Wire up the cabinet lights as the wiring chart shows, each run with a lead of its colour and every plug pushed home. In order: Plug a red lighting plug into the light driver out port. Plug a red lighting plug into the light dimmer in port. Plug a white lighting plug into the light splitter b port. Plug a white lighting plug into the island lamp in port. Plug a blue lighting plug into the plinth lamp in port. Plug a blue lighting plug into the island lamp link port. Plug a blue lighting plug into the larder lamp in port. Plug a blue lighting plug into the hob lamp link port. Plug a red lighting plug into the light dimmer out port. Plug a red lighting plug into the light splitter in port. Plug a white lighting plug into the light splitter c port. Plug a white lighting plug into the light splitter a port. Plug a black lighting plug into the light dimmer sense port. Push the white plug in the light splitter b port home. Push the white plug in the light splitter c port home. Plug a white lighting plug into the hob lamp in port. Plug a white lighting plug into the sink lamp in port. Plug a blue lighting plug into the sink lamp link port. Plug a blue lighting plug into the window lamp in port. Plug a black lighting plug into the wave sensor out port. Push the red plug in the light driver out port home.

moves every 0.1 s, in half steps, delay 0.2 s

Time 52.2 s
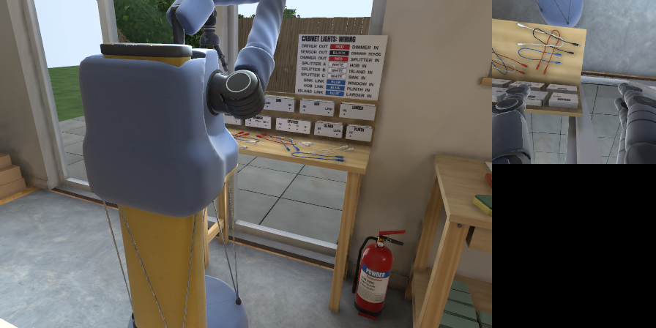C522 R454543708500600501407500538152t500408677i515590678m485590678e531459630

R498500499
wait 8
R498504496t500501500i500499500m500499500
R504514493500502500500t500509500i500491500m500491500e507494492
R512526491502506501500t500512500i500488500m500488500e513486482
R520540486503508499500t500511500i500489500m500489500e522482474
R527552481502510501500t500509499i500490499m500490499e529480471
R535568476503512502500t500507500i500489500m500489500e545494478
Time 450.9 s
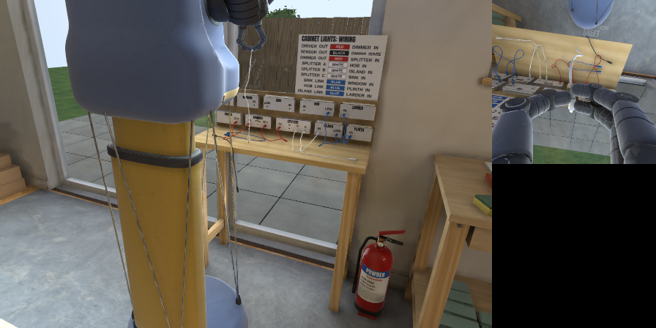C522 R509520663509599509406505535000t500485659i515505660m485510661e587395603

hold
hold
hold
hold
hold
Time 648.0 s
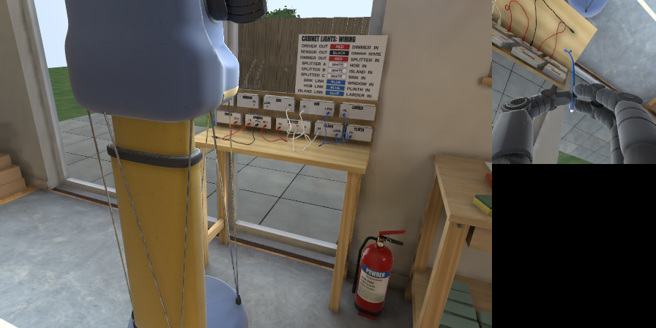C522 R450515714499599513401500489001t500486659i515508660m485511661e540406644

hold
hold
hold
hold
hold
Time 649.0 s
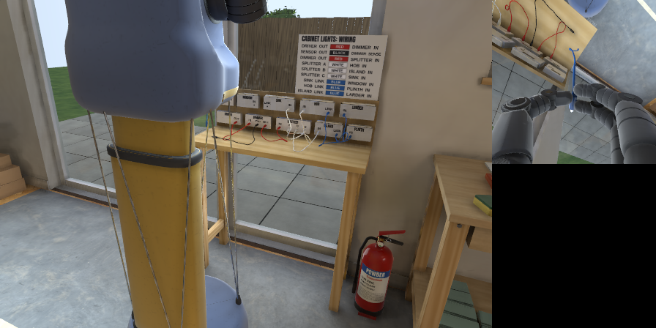C522 R450515714499599513401500489001t500486659i515508660m485511661e540406644

R500522496
R500524496
R502524497
R499520497e501506503
R499518497
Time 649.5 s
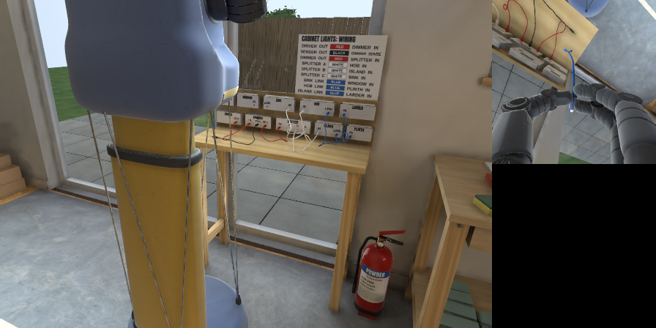C522 R451520713499599513401500489001t500486659i515508660m485511661e541409646

R498514496
R499512497
R499508497
R499508497
R499508497
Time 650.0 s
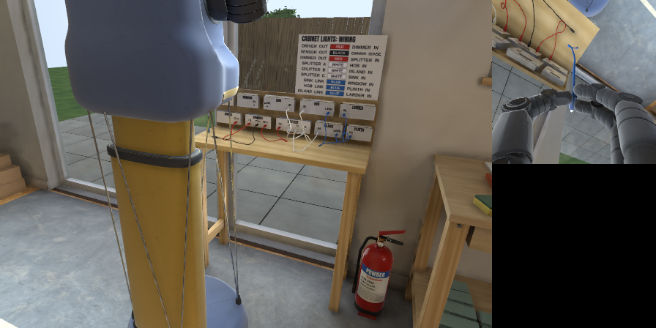C522 R451525713499599513401500489001t500486659i515508660m485511661e541411646

R499508497500502500500
R504510493500504500500
R512512491500506500500
R523516485500510500500
R533524480500514500500
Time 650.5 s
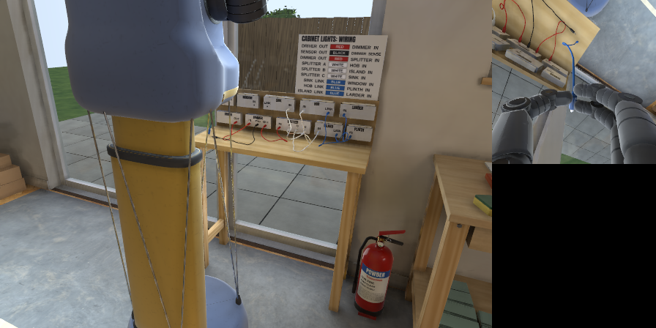C522 R452527712499599513400500491001t500486659i515508660m485511661e543412646

R544536473500520500500e539516493
R553544469500524500500
R558546465500526500500
R557548466499524497500
R557552466499516497500
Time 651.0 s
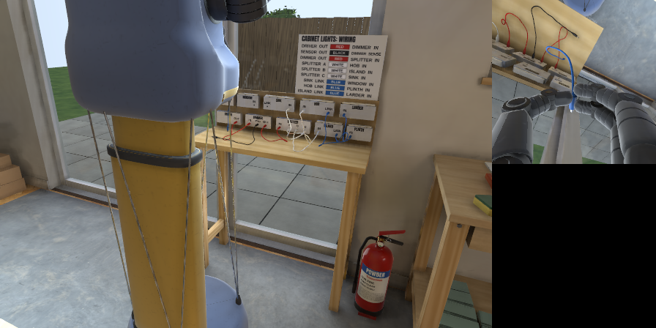C522 R464535706501599513400500508001t500486659i515508660m485511661e555418644

R555556465500508500500e553528485
R559558463500506500500e555528481
R559560463500506500500e555532481
R559562463498506499500e554538483
R557562466500506500500e552538482
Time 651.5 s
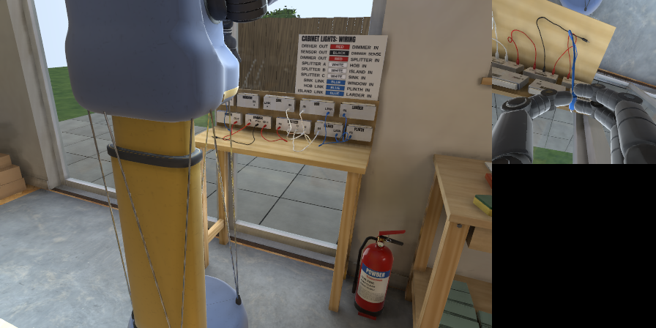C522 R480549697503599513402500520001t500486659i515508660m485511661e569426640

R559564467500506500500e554536479
R559564467500506500500
R559562470498506499500
R560564473500506500500
R562566478501506498500
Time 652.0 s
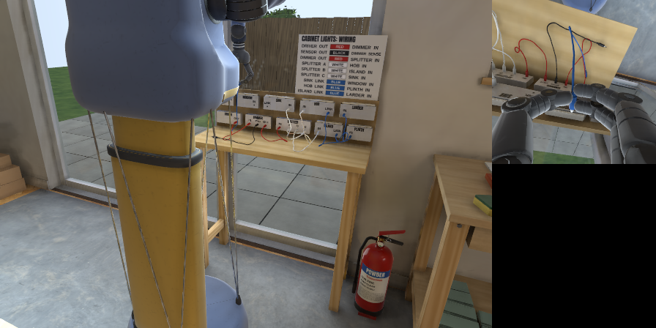C522 R499568688503599512403500526001t500486659i515508660m485511661e583436635

R561566480501506498500e545540475
R560566484500506500500e540538475
R560566489500506500500
R561562499501506498500
R559556509
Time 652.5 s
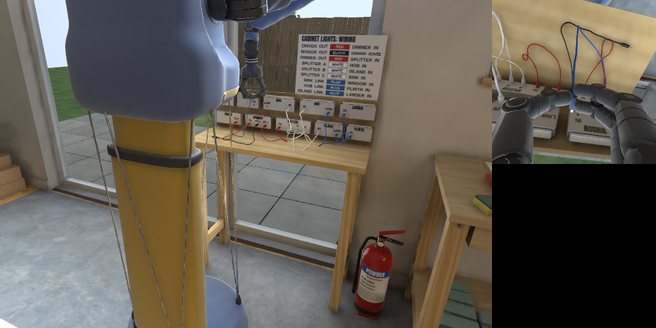C522 R516586684504599512405500531001t500486659i515508660m485511661e595448628

R543538525500502500500
R528524531500502500500
R516512528e499502502
R508506521
R502502513
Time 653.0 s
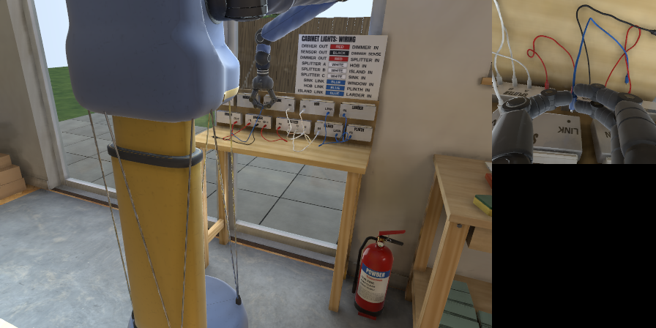C522 R527595689504599512406500534001t500486659i515508660m485511661e599455626

R500500507
R500500504
hold
hold
hold
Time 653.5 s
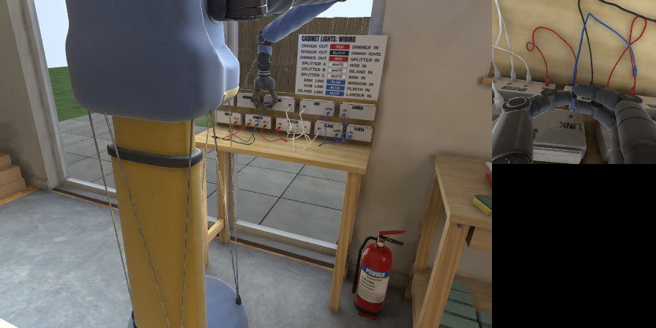C522 R528595692504599512406500534001t500486659i515508660m485511661e598455626

Rt500516490i500489493m500485492
R498500503499502502500t500517489i500488493m500484491
R499500509496506502500
R501500510495508501500i500487492
R501500510t500518488
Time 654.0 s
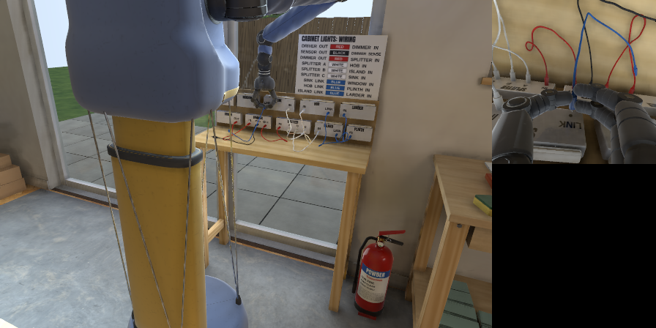C522 R528595693504599510407500536001t500486659i515508660m485511661e598455627

R502500508
R500500507
R500502507
R500500507
R501500510
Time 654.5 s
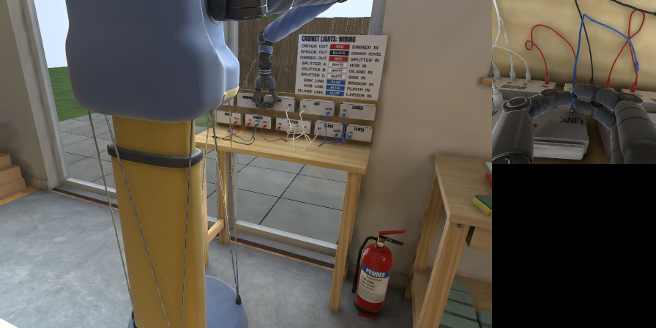C522 R529595695504600509407500537001t500486659i515509660m485511661e597456628

R503500511
R502500513
R504500514
R504500514
R504500514
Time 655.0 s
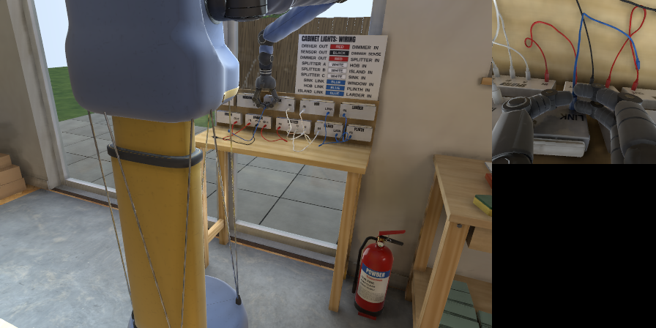C522 R530595697504600509407500537001t500486659i515509660m485511661e597456628

R504500516
R498500499
hold
hold
R497500501
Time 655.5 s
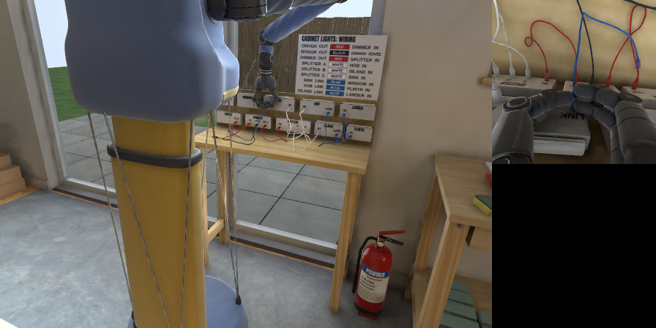C522 R530595697504600509407500537001t500487659i515509660m485511661e597456628

hold
hold
hold
hold
hold
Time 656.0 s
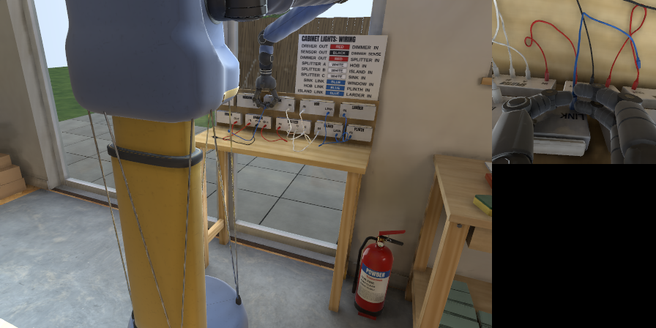C522 R530595697504600509407500538001t500487660i515509660m485511661e597456628

hold
hold
R498500499
hold
hold
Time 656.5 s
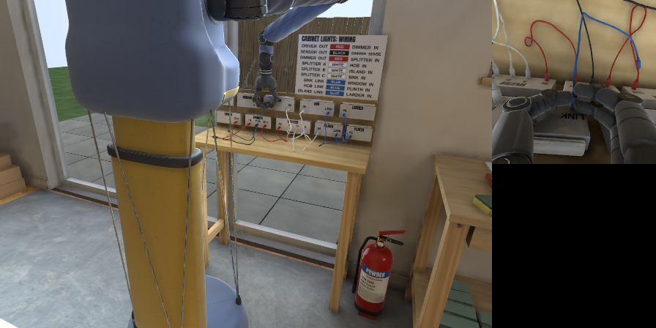C522 R530595697504600509407500537001t500487660i515509660m485511661e597456628

hold
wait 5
Rt500516489i500488493m500485491
R497500498t500507494i500497496m500493495
Rt500496498i500507499m500504498
Rt500491500i500512500m500509499
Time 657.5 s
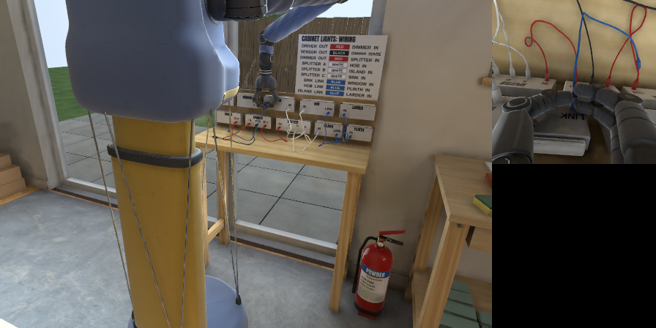C522 R530595697504600509407500537001t500486659i515509660m485511661e597456628

Rt500491500i500513501m500510499
Ri500508501
Rt500498500i500503500m500503500
hold
Ri500499500m500499500
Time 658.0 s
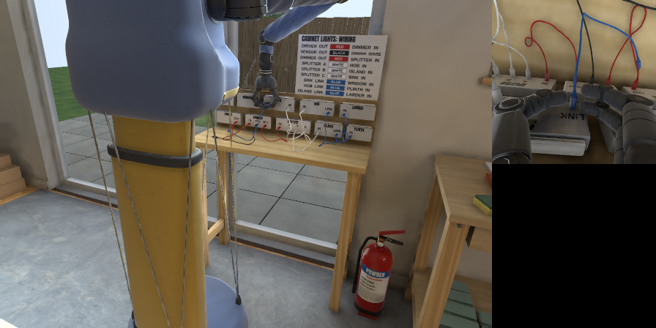C522 R530595697504600509407500537021t500478659i515521660m485521660e597456628

hold
R495494497
R493482491
R484476488500498500500
R472482488500496500500
R456496492500492500500
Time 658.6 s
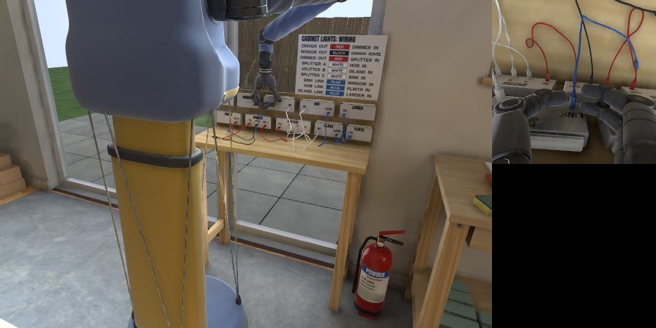C522 R529592695503600509407500537020t500478659i515520660m485520660e598454627

R440516495500488500500
R425530498500484500500e456516544
R413536498500482500500e443522553
R404538497501480498500e441522553
R400540497500480500500e439530552
